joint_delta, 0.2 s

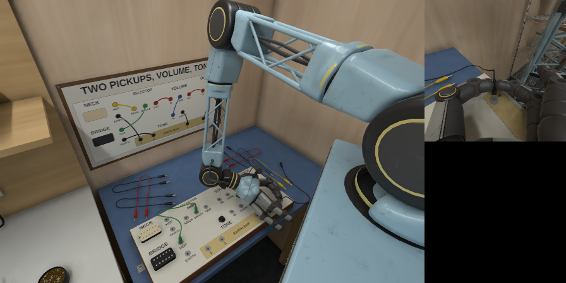R joints 30 79 11 112 123 -72 106, 260 -254 73, -85 -39 -34, -41 91 0, 2, tips 0 -15 158, 30 94 176, 0 10 161, -30 94 177. Torso joints 777. Base. Camera 182 341 724, 44 -68 -59, -84 -55 2

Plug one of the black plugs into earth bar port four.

R498500502497503497498498t500518488i500500500m500473480r500500500
